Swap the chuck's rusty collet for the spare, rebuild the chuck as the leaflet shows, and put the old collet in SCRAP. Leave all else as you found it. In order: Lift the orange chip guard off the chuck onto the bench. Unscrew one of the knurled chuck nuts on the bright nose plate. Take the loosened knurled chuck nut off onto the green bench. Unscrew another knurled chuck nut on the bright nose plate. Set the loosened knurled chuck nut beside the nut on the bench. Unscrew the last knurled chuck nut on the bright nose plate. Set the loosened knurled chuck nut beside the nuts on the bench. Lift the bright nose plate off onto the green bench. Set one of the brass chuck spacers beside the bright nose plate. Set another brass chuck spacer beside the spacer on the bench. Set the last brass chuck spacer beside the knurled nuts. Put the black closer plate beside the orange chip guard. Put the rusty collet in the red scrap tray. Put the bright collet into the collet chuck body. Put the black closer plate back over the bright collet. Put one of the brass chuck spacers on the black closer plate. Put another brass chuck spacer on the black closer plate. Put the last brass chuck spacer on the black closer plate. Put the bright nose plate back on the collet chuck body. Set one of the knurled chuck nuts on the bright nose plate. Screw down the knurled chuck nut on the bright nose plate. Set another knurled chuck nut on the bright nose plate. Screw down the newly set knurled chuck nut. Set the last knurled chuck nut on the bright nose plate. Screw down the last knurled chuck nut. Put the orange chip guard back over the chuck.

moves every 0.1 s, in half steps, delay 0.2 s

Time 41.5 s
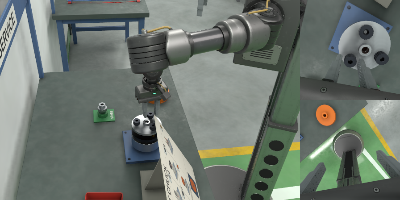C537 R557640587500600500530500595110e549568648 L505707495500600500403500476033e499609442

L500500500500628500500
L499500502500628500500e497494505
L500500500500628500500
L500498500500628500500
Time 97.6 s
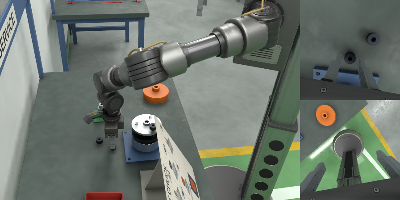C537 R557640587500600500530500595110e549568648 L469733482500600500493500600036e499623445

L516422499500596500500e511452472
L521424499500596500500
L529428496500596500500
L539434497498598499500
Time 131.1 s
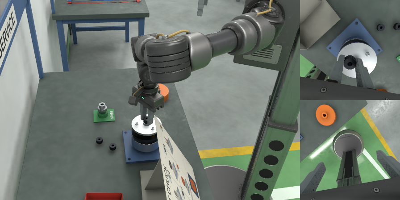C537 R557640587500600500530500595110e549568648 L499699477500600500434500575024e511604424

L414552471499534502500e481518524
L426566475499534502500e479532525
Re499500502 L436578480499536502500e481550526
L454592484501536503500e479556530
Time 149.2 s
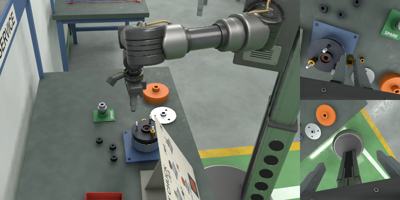C537 R557640587500600500530500595110e549568648 L488704502500600500477500597017e497607446

L489600550502484501500e488570565
L493606532501484503500e497572547
L497600516501486503500e503572535
L497576505e505554522
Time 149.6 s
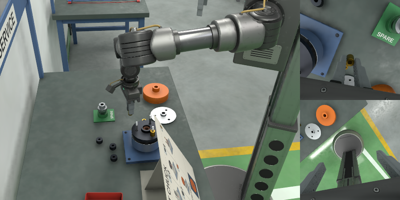C537 R557640587500600500530500595110e549568648 L485722516501600500466501594017e492619463

L500550500
L501522498
L501508498500500500500
hold
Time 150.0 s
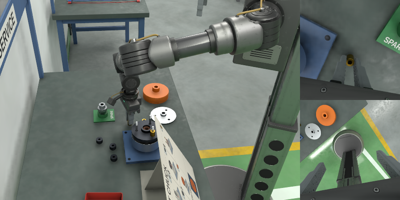C537 R557640587500600500530500595110e549568648 L485736517500600500461500592017e493630469

hold
hold
L500500500500500500515
L500500500500500500513
hold
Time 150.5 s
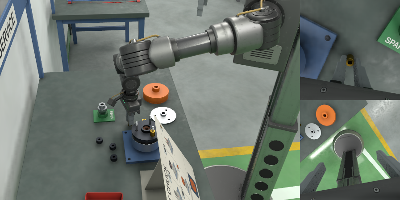C537 R557640587500600500530500595110e549568648 L485736517500600500461500592017e493630469

hold
L501484498
L501458498500502500500
L502426496500506500500
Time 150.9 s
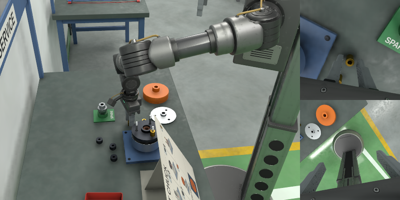C537 R557640587500600500530500595110e549568648 L485736517500600500461500592030e493630469

L504402491500510500500
L511392481500512500500
L520392468500512500500e505422453
L531406451500512500500
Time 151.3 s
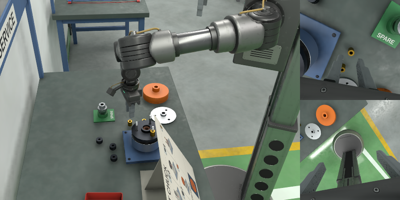C537 R557640587500600500530500595110e549568648 L485721516500600500466500594030e492622465

L541422431499514497500
L550446416499514497500
L555468407498512499500
L558488399498512499500
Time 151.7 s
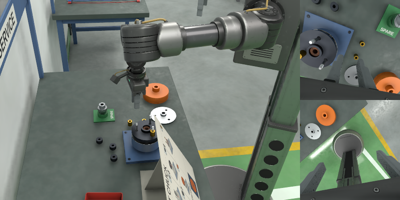C537 R557640587500600500530500595110e549568648 L490704507499600500473500596030e495608453

L559504402501514498500
L551516414501512498500
L539524439498508499500
L522522464498506499500
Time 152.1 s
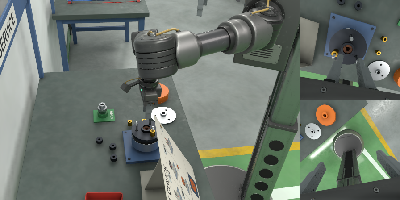C537 R557640587500600500530500595110e549568648 L503701486500600501483499599030e504607433

L510512485
hold
hold
hold
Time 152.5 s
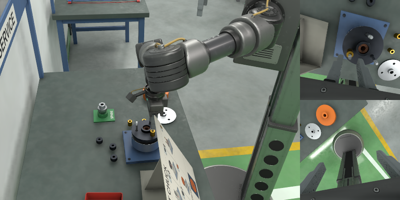C537 R557640586500600500530500595110e549568648 L507704479500600500487500599030e510610424

L500524500e493508505
L498548499500498500500e493522510
L498554499
L499538502
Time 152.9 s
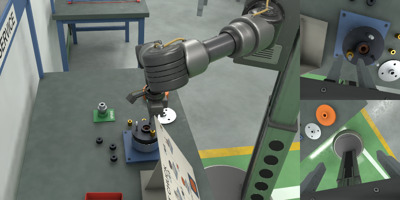C537 R557640587500600500530500595110e549568647 L507707479500600500487500599030e510610425

L500520500
hold
hold
L502500501500500500470
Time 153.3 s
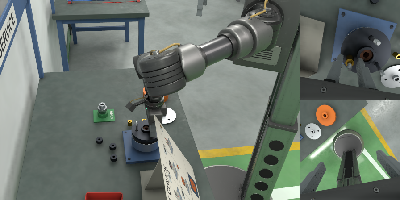C537 R557640587500600500530500595110e550568648 L507714479500600500486500599030e509615426

hold
hold
hold
hold
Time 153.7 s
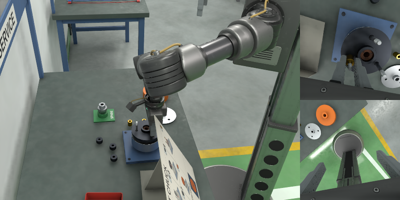C537 R557640587500600500530500595110e550568648 L507714479500600500486500599017e509615426

hold
L500474500
L500448500
L500432500
L496430503
